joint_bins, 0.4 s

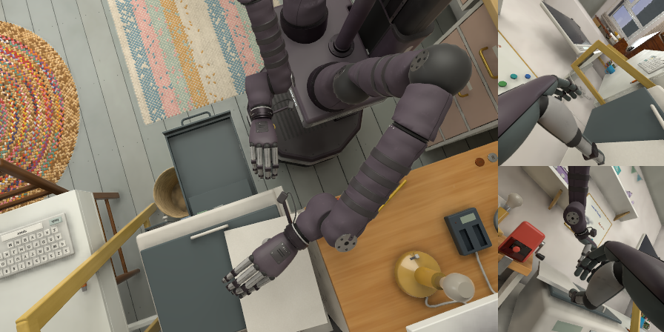R joints -33 44 26 128 -18 -59 -19, 369 351 271, 22 81 -55, 15 53 84, 26, tips 15 21 140, 21 63 141, 4 62 140, -12 63 136, -27 66 121. L joints 35 -6 -11 109 101 23 -125, 518 563 349, 58 20 -79, -75 -26 -61, 114, tips 15 25 137, 21 -109 141, 4 -109 140, -13 -110 136, -28 -111 118. Torso joints 405. Camera 470 458 1201, -5 -15 -99, -94 33 0

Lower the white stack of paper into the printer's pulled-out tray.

113 153 129 104 138 126 116 58 128 128 128 128 128 128 128 128 128 128 128 128 128 128 128 155 90 119 143 86 166 162 255 128 128 128 128 128 128 128 128 128 128 128 128 128 128 128 128
